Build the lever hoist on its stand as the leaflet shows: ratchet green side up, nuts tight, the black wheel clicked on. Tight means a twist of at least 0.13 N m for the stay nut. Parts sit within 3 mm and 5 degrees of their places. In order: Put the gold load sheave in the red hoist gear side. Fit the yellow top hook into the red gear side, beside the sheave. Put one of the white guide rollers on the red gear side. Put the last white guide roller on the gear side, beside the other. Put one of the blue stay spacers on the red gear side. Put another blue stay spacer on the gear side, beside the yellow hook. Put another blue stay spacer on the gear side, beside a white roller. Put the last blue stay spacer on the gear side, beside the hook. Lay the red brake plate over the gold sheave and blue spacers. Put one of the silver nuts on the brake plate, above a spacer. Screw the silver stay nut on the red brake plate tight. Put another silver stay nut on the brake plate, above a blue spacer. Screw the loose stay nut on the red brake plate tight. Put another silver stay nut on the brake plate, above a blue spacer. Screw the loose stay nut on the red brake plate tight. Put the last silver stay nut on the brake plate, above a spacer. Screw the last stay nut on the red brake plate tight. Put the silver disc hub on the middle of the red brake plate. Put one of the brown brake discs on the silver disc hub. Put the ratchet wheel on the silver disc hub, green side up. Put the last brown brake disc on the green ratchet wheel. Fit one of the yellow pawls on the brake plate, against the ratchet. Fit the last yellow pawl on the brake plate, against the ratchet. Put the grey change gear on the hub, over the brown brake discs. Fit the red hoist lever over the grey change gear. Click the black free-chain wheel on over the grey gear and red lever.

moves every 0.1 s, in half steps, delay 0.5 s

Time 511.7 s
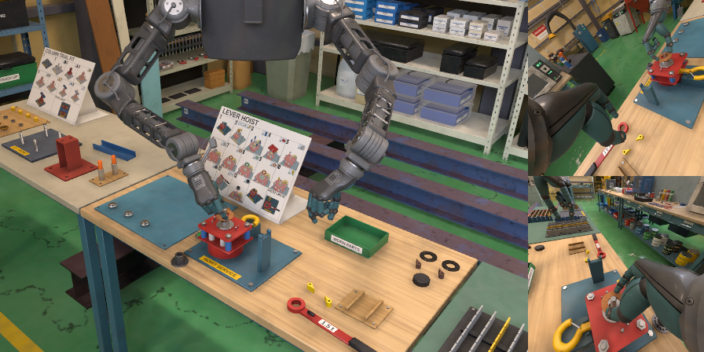C528 R472708578546587518516512402020t516524624i515572625m506545562r490543556e382644656 L538686541500600500593500537016t515475625i515430625m506457574r490460566e583620632

hold
R500502500
R500504500
R500508500
R500508500
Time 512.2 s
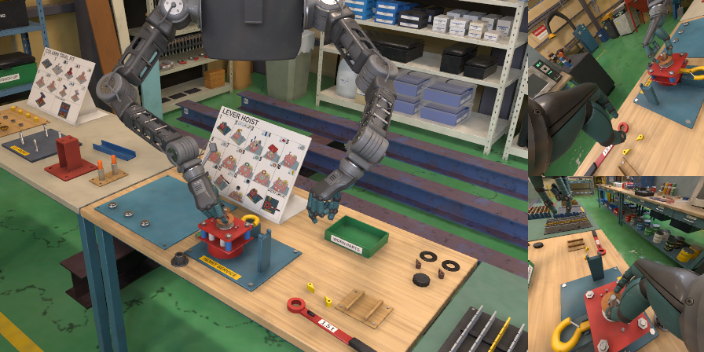C528 R472710578546586520516515402020t516524624i515572625m506545562r490543556e384644656 L538686541500600500593500537016t515475625i515430625m506457574r490460566e583620632

R500506500
R500506500
R500506500
R500506502
R500500500t500512497i501489498
hold
